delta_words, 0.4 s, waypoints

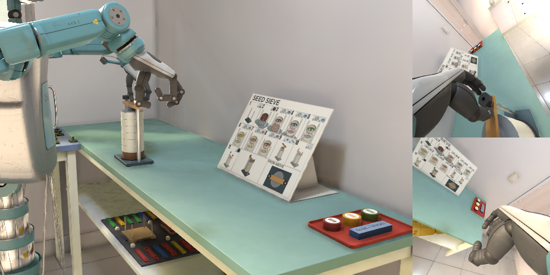R -108 174 1098, 0 100 0, 97 0 25, 21, tips 16 21 106, 17 72 107, 6 44 74. L -263 252 1843, -1 100 1, -80 -1 60, 43, tips 15 -18 124, 24 -76 125, 6 -76 125. Base. Camera 1273, 0 21 98, 100 0 0

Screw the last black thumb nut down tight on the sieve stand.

R up 1 open 1t500499501i499500500m500500500 L right 1 up 1 near 1 ccw 44 open 1t500500500i500500500m500500500 B500500500
